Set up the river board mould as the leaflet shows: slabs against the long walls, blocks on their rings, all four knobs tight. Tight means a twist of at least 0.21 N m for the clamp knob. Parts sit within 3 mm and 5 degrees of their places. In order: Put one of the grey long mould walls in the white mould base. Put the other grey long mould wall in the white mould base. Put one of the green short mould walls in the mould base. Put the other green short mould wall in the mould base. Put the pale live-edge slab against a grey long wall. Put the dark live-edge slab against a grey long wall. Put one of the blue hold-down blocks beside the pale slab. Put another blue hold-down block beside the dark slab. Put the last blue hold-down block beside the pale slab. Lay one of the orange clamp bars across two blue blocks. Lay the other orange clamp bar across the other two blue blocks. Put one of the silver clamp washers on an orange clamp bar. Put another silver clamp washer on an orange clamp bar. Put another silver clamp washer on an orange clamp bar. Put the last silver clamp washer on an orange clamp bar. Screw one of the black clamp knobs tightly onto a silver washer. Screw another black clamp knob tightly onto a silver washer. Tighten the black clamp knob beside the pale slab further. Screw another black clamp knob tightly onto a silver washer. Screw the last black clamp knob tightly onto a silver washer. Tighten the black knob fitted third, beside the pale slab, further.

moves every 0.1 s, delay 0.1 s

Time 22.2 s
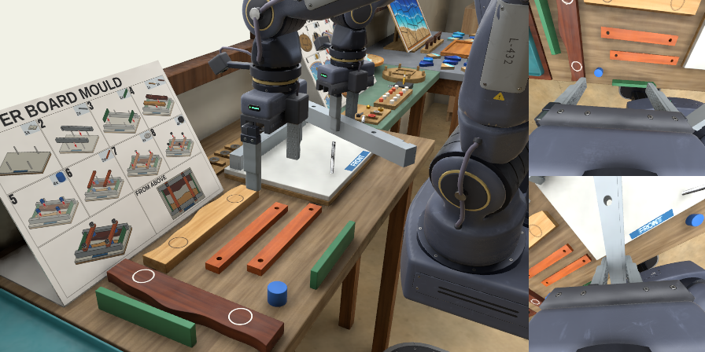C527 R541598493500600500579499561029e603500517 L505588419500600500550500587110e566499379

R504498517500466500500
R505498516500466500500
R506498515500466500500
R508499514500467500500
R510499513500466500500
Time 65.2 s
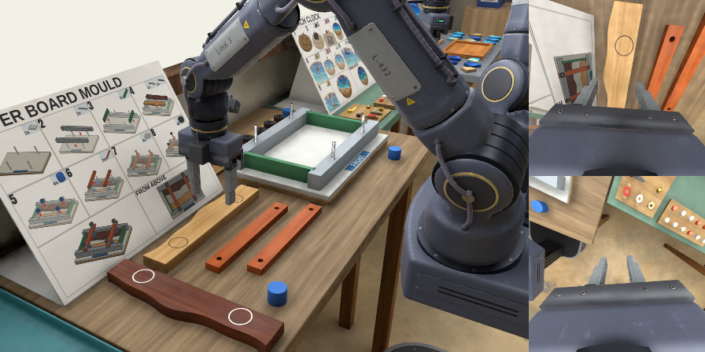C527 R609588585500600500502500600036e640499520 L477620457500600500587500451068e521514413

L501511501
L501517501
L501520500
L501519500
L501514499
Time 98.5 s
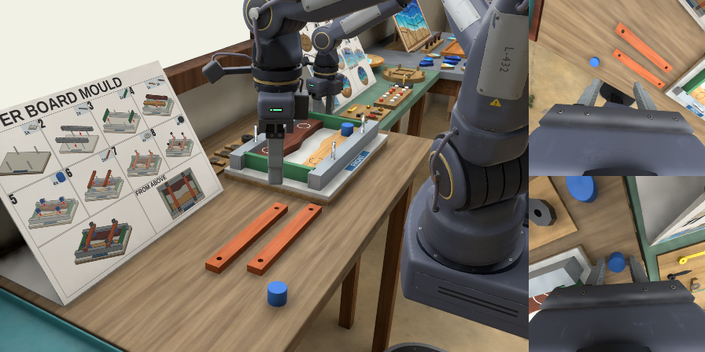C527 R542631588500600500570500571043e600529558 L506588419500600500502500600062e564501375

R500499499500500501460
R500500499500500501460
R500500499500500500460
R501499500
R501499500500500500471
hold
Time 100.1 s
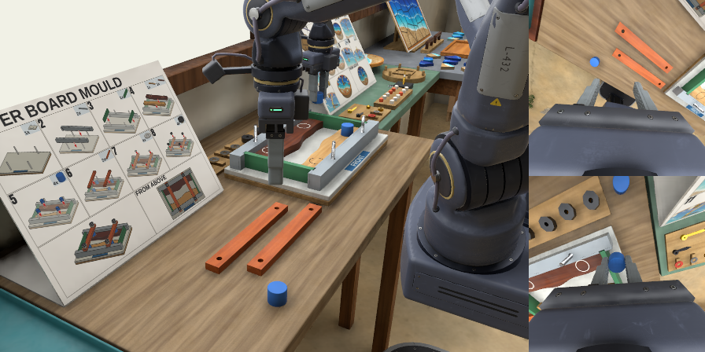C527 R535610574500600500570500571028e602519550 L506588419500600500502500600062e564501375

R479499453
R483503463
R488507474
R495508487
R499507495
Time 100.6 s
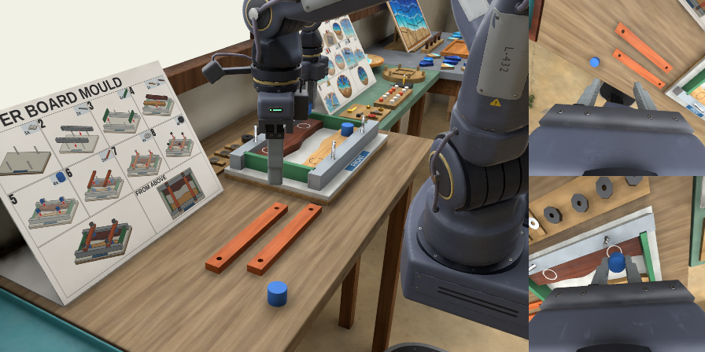C527 R527611556500600500570500571028e596517544 L506588419500600500502500600062e564501375

R501505500
hold
R501501500
hold
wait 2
R500506500
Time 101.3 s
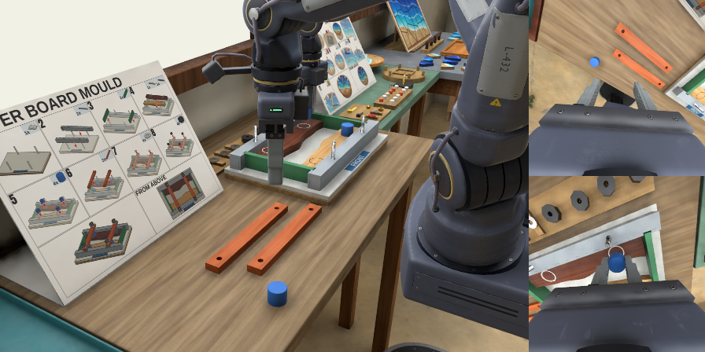C527 R526614555500600500570500571028e595518544 L506588419500600500502500600062e564501375

R500513500e496507506
R501514500
R501511500
hold
R501502499
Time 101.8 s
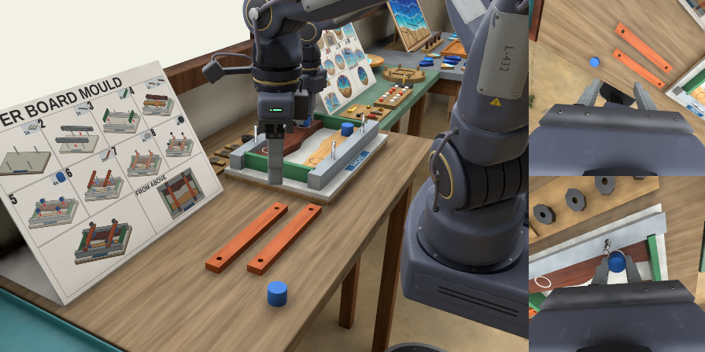C527 R526620555500600500570500571028e593520546 L506588419500600500502500600062e564501375

hold
hold
R501500500500500500515
R501500500500500500508
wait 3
R500499499
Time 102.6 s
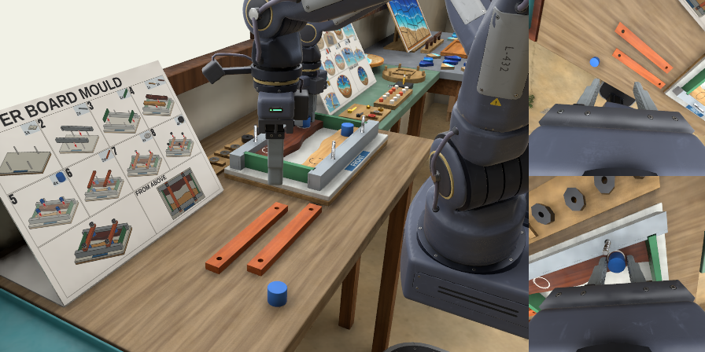C527 R526620555500600500570500571036e593520546 L506588419500600500502500600062e564501375

R500495499
R500488499
R501475500
R501461500
R499460510500498500506
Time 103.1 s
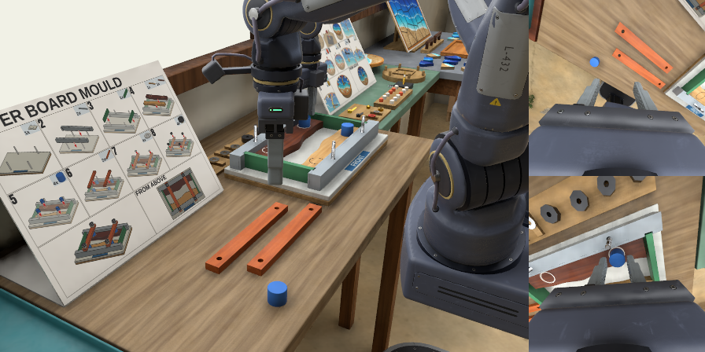C527 R526613555500600500570500571036e594519545 L506588419500600500502500600062e564501375

R496473528500496500500
R493488545500493500500
R492497551500492500500
R492499554500491500500
R492500553500491500500
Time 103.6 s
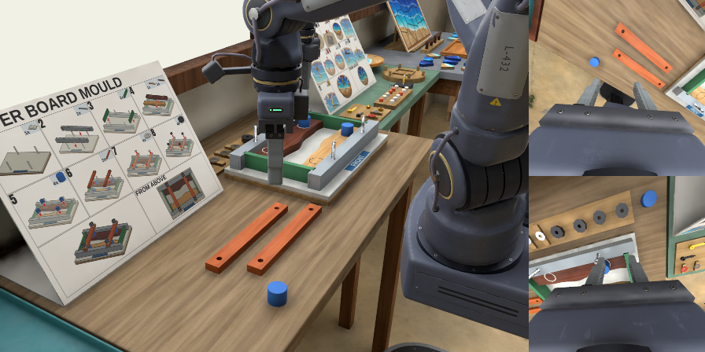C527 R523603571500600500564500577042e594521548 L506588419500600500502500600062e564501375

R492500554501491500500
R491500554501492500500
R492508545501493500500
R495524532501495500500
R498533517
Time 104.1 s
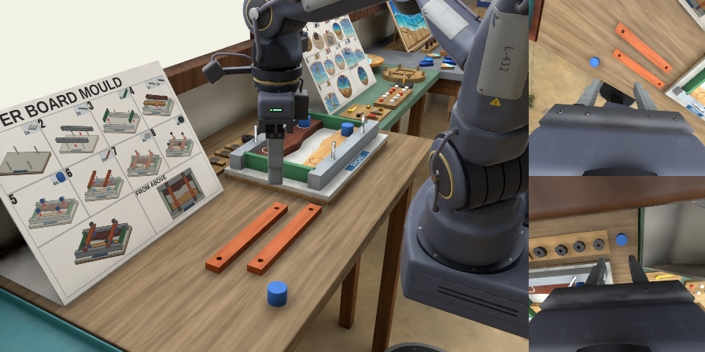C527 R518606599500600500551500586042e584538556 L506588419500600500502500600062e564501375

R500533507
R500524501500500501500
R501513499
R500505499
R500501499
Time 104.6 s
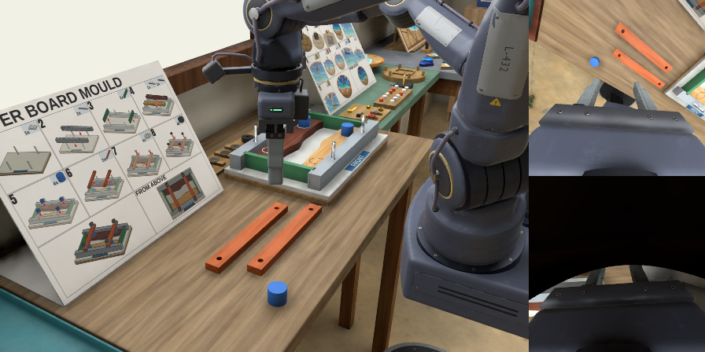C527 R517619602500600500550500587042e582546558 L506588419500600500502500600062e564501375

hold
R501500499
hold
hold
hold
R501505499
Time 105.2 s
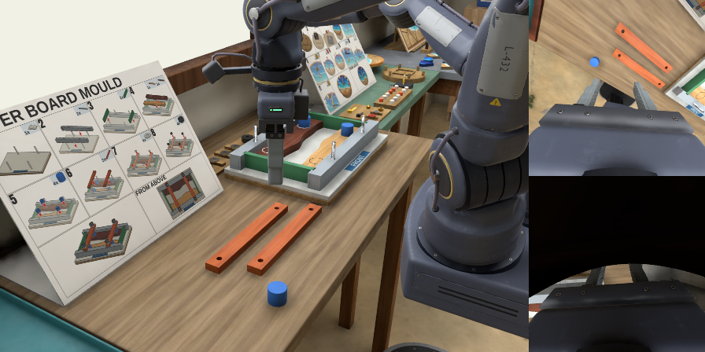C527 R517619602500600500550500587042e582546559 L506588419500600500502500600062e564501375

R501512499
R501520499
R500522500
R500522499e499513505
R501517499
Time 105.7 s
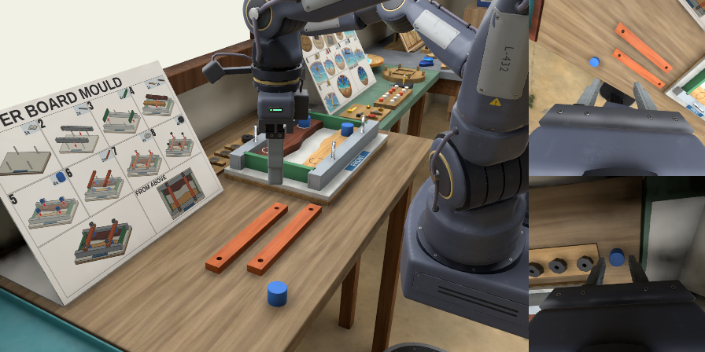C527 R517628601500600500550500587042e581549559 L506588419500600500502500600062e564501375

R501508500
hold
hold
R501499499500499500460
R501499499500499500460
R501499499500500500460
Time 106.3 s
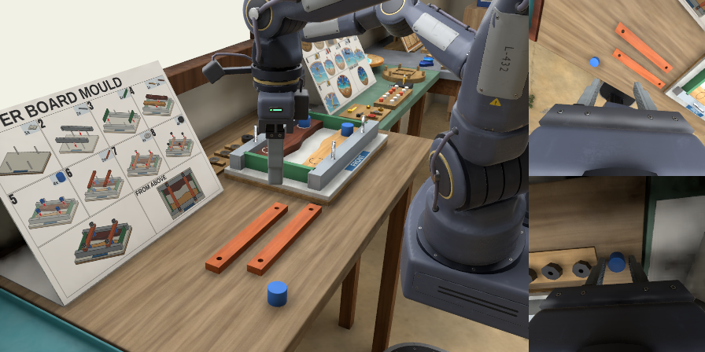C527 R517631601500600500550500587042e581551561 L506588419500600500502500600062e564501375

R501499499500500500460
hold
hold
R501498500
R501491500
R500482499
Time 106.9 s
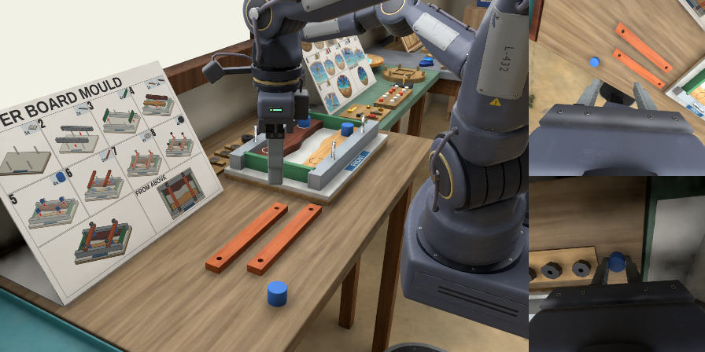C527 R517631601500600500549500587028e581551561 L506588419500600500502500600062e564501375

R500466498
R500454497
R500447489
R498452478
R495463464
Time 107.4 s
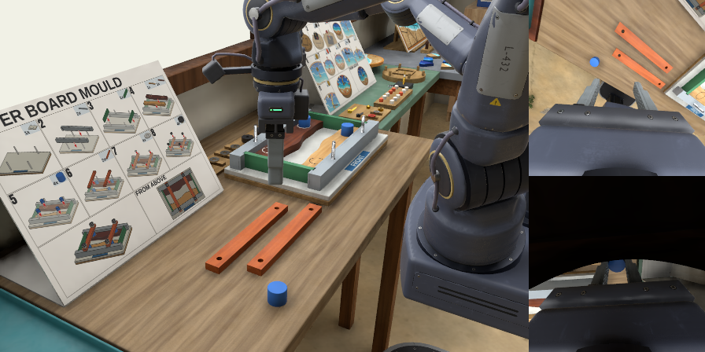C527 R517613600500600500549500587028e583543558 L506588419500600500502500600062e564501375

R493476453
R492489446
R491496445
R491499443e501484486
R491499443e500486486
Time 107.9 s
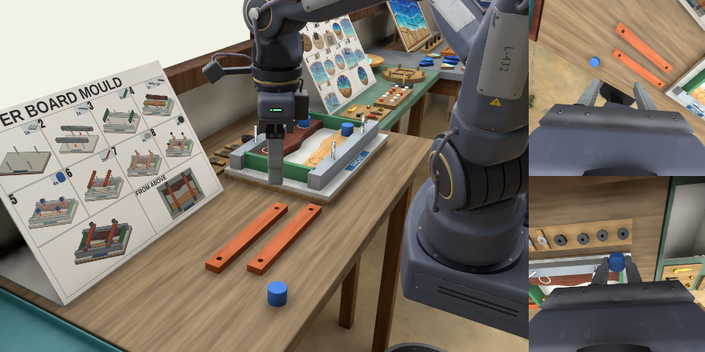C527 R513603577500600500549500587028e586528549 L506588419500600500502500600062e564501375

R492499444e497488486
R492499445500500500500
R491499445
R491499443
R491499444
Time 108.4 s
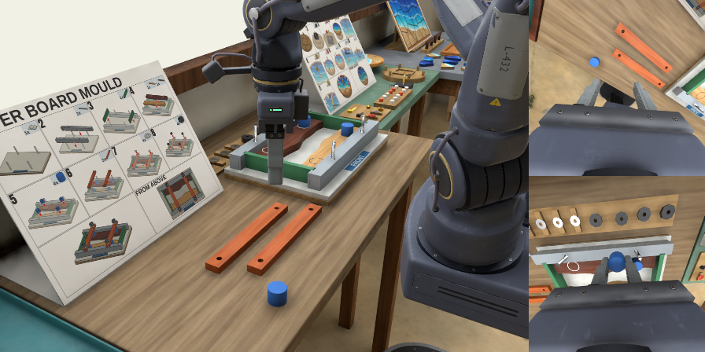C527 R509603551500600500549500587028e584522541 L506588419500600500502500600062e564501375

R492501444
R492506446
R493513451
R495521466
R498524483
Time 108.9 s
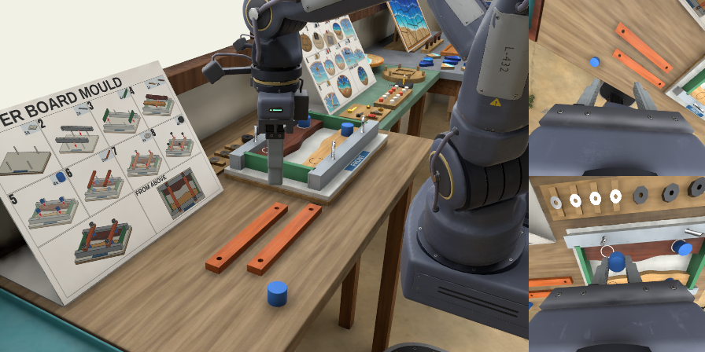C527 R505605520500600500549500587028e577520531 L506588419500600500502500600062e564501375

R500519496e493509503
R501512500e496506504
R501505500e498503503
R502502500 L501499500
R501501500
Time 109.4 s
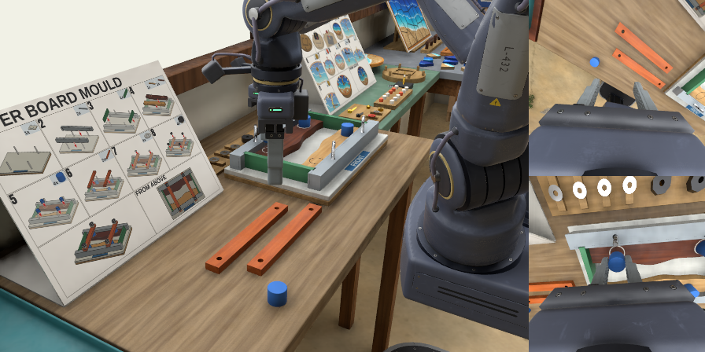C527 R504614516500600500549500587028e574523531 L506588419500600500502500600062e564501375

R501500501
hold
hold
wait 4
R501506501
R501512501
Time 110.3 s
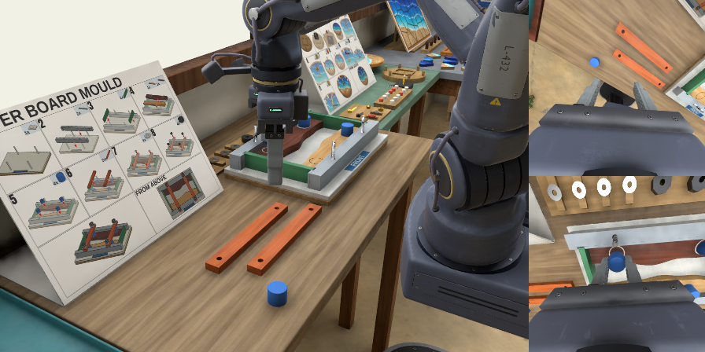C527 R504614516500600500549500587028e574523531 L506588419500600500502500600062e564501375

R502514501
R502511500
R501506500
hold
R501500500
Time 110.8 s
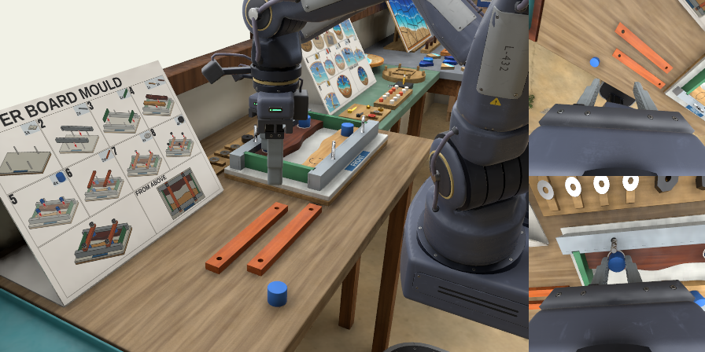C527 R504619516500600500549500587028e572525532 L506588419500600500502500600062e564501375

hold
R501500500500500500515
R501500500500500500508
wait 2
R501498500 L501500499500501500481
R501492500 L501504496500504500500
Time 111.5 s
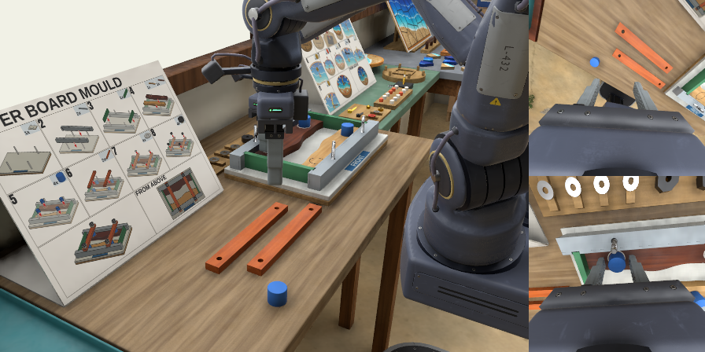C527 R504620516500600500549500587040e572525532 L505588419500600500502500600062e564501375

R501483500 L502510492500508500500
R501467500 L502519485500516500500
R502455500 L501528479500523501500
R505448502 L502534475500528501500
R511449506 L502535474500530500500
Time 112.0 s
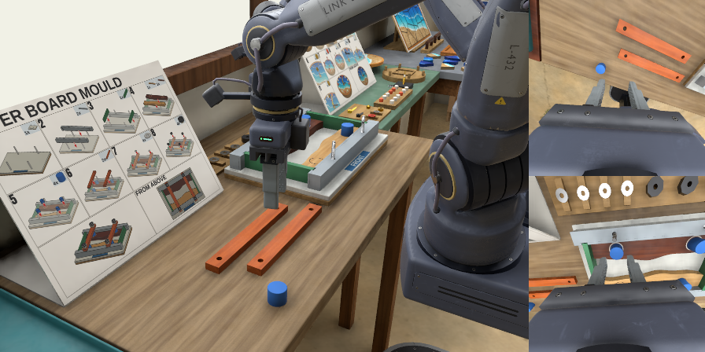C527 R504605516500600500549500587036e576520531 L506598412500600500528500596043e564500376

R523455515 L502536473500531500500
R534468522 L502534475500528501500e486492540
R543481527 L502531480500522501500e481495543
R545492528 L501524489500514501500e479499534
R547498530 L500517494e483501520
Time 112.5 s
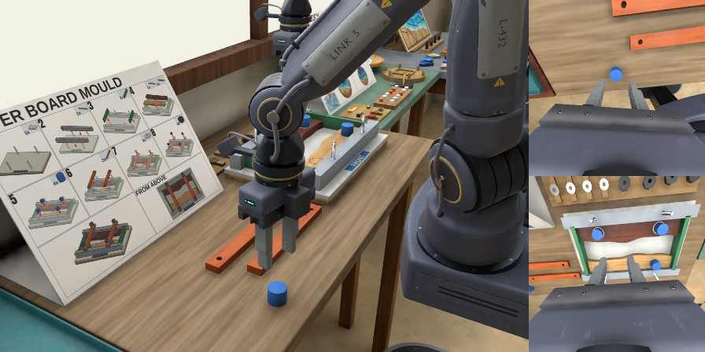C527 R519588526500600500549500587036e592510532 L506615400500600500568500574043e558497392

R548499530 L501508498500502500500
R549499530 L501502500
R547499529 L501500501
R546500529
R547500530
